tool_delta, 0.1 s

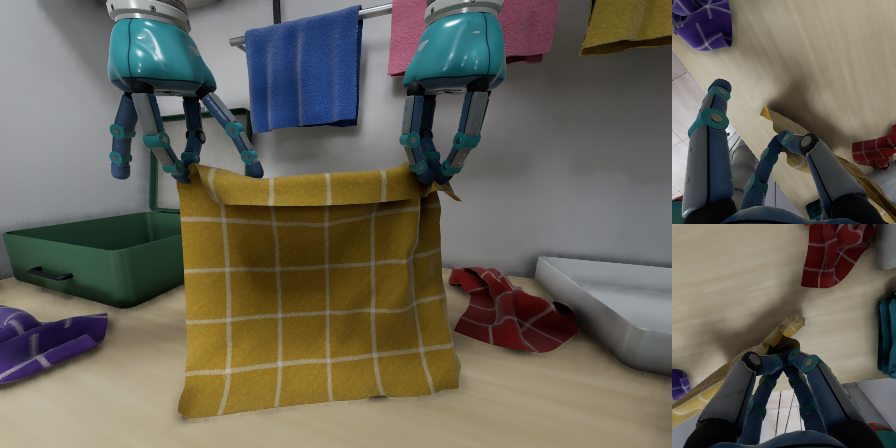R 108 -1 261, 1 98 17, 22 17 -96, 0, tips 0 -3 120, 5 0 123, 0 6 123, -10 0 123. L -164 -2 271, 1 99 17, 3 -17 99, 0, tips 0 0 122, 76 0 122, 0 -8 123, -75 0 122. Base. Head 2 12. Camera 1050, 0 21 98, 100 0 0

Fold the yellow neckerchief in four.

R501477517501500500500t500522482i463500464m500464465r537500466 L506522517500500500500t500474478i500500500m500537464r500500500
